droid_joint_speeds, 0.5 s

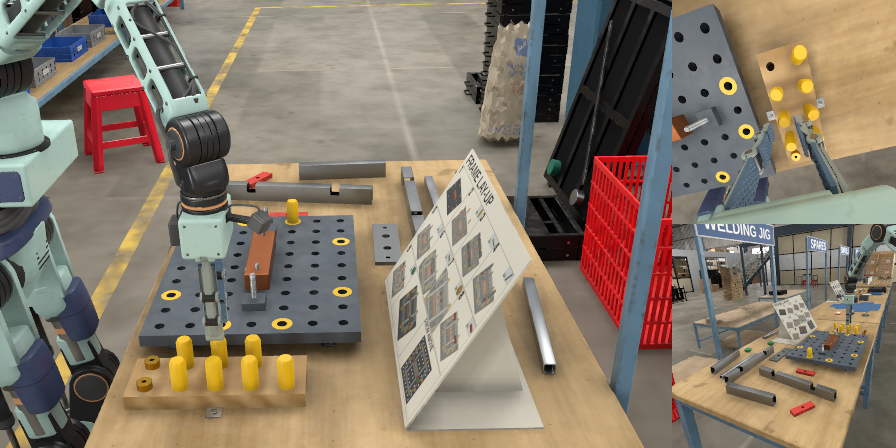R joints 33 50 -13 87 14 45 -51, 453 -370 928, 0 1 -100, -1 -100 -1, 37. Torso joints 449. Base. Camera 633 -1331 1523, 0 91 -42, 100 -1 -2

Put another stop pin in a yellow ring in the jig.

[0.01, 0.03, 0.01, 0.00, 0.01, -0.03, -0.01, 0.73, 0.000, 0.000, 0.000, 0.000]
